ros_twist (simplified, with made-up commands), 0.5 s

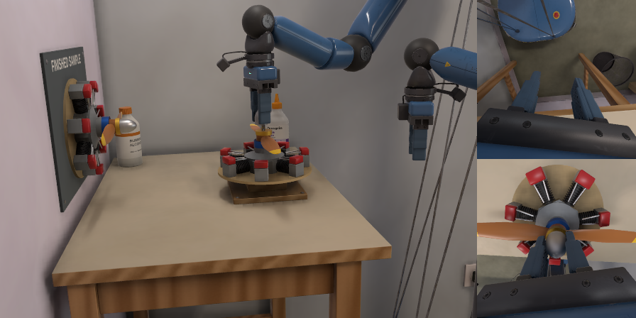R 576 34 186, 0 1 -100, 24 -97 -1, 30. L 224 130 100, -1 0 -100, 30 95 0, 49. Base. Camera 764 1231 396, -10 -96 -25, -99 12 -4

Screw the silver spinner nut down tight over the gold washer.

right_twist: {linear: {x: -0.001, y: 0.000, z: 0.000}, angular: {x: 0.00, y: 0.00, z: 0.00}}
right_gripper: {position: 0.000}
left_twist: {linear: {x: 0.000, y: 0.000, z: 0.000}, angular: {x: 0.00, y: 0.00, z: 0.00}}
left_gripper: {position: 0.049}
cmd_vel: {linear: {x: -0.003, y: 0.000}, angular: {z: 0.001}}
